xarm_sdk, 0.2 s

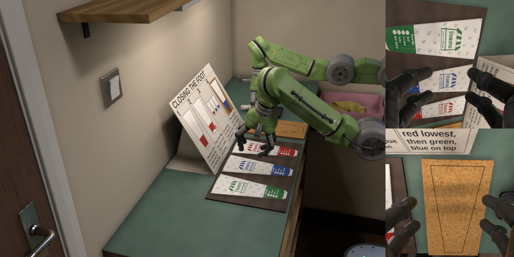R 617 -205 875, -3 -1 -100, 2 -100 0, 84, tips 18 -50 146, 18 50 146, -18 50 146, -18 -50 146. L 560 203 934, 27 -16 -95, 96 4 27, 45, tips 18 30 147, 18 -30 147, -18 -30 147, -18 30 147. Base. Camera 332 1259 1572, 33 -82 -46, -94 -34 -6
right.set_servo_cartesian([616.8, -205.5, 874.6, 179.7, 1.7, 1.4])
right.set_gripper_position(567)
right.move_thumb(18.4, -50.0, 146.2)
right.move_index(18.4, 50.1, 146.4)
right.move_middle(-18.4, 49.9, 146.3)
right.move_ring(-18.4, -50.1, 146.4)
left.set_servo_cartesian([559.8, 202.9, 933.7, 164.3, 9.6, 90.0])
left.set_gripper_position(301)
left.move_thumb(18.4, 30.3, 146.8)
left.move_index(18.4, -30.3, 146.7)
left.move_middle(-18.4, -30.3, 146.7)
left.move_ring(-18.4, 30.0, 146.7)
base.move(0.0, 0.0, 0.0)

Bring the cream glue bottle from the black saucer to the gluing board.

right.set_servo_cartesian([619.0, -210.3, 872.0, 180.1, 1.9, 1.4])
right.set_gripper_position(568)
right.move_thumb(18.4, -49.2, 146.2)
right.move_index(18.4, 50.5, 146.3)
right.move_middle(-18.4, 50.4, 146.1)
right.move_ring(-18.4, -50.1, 146.3)
left.set_servo_cartesian([562.0, 198.0, 933.3, 164.4, 9.2, 90.0])
left.set_gripper_position(303)
left.move_thumb(18.4, 30.8, 147.0)
left.move_index(18.4, -30.4, 146.8)
left.move_middle(-18.4, -30.0, 146.8)
left.move_ring(-18.4, 30.1, 146.8)
base.move(14.5, -47.6, 0.0)
